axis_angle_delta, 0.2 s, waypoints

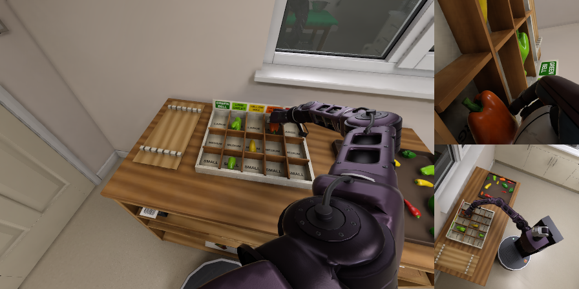R 454 -605 54, 40 -41 -82, 72 70 0, 27, tips 13 11 104, 12 63 105, 6 38 52, -8 36 47, -18 35 43. Base. Head -34 49. Camera 115 -48 583, 54 -37 -75, -56 -83 0

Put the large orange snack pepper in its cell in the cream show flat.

position: 0.0 0.0 -0.6; rotation: -0.82 -0.31 -0.48 0.2; gripper: 1.2; thumb: 0.0 1.2 -0.1; index: 0.1 -1.1 -0.2; middle: 0.0 0.0 0.0; ring: 0.0 0.0 0.0; little: 0.0 0.0 0.0
base: 0.0 0.0 0.0
